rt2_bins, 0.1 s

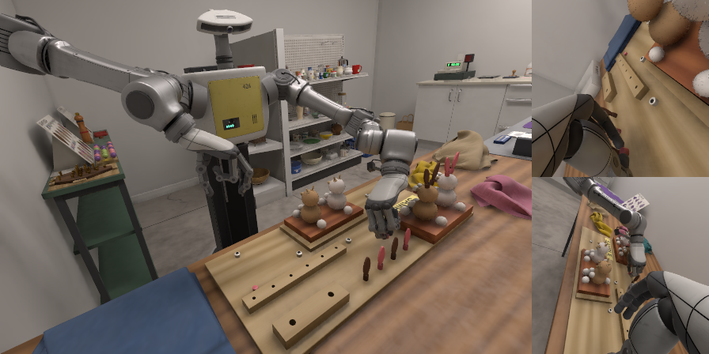R 536 -267 204, 0 0 -100, 49 87 0, 55, tips 13 15 134, 26 86 136, 7 86 136, -11 44 71. L 751 37 46, 37 -5 -93, -7 99 -9, 1, tips 18 -37 122, 19 -62 124, 7 -47 77, -11 -44 68. Base. Camera 1024 -452 441, -79 47 -39, 55 83 -9

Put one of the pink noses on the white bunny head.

0 128 128 128 128 128 128 120 128 128 128 128 128 128 128 128 128 128 128 128 128 128 145 128 121 127 255 128 128 128 128 128 128 128 128 128 128 128 128 128 128 128
